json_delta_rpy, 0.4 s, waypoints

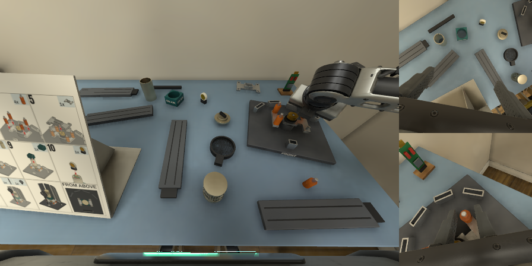R 456 -357 72, 47 -48 -74, -72 -70 0, 32. L 464 197 361, 18 -18 -97, -71 -70 0, 110. Base. Head 0 50. Camera 117 0 363, 64 0 -77, 0 -100 0

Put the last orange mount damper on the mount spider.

{"right": {"position": {"x": -4.0, "y": 4.0, "z": 8.5}, "rotation": {"roll": 0.5, "pitch": 0.5, "yaw": 0.0}}, "left": {"position": {"x": -0.1, "y": 0.0, "z": 0.2}}, "base": {"forward": -0.2, "left": 0.0, "turn_left": 0.0}}
